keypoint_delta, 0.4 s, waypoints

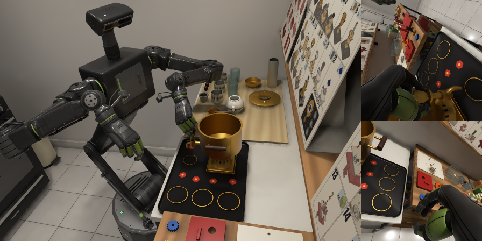R -227 572 665, -1 100 1, 81 1 -58, 18, tips 15 30 124, 23 63 126, 6 63 125, -10 40 66, -21 39 60. L -29 657 872, 47 87 -12, 25 0 97, 8, tips 15 -30 124, 15 -62 124, 7 -45 62, -10 -43 56, -22 -42 51. Base. Camera 827, -7 56 82, 99 12 0

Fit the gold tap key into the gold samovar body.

R500500500496500503503500497t500500499i500500500m500500500r500500500l500500500 L500502500498500492502500507t501489497i502514495m500500500r500500500l501500500 B500500500
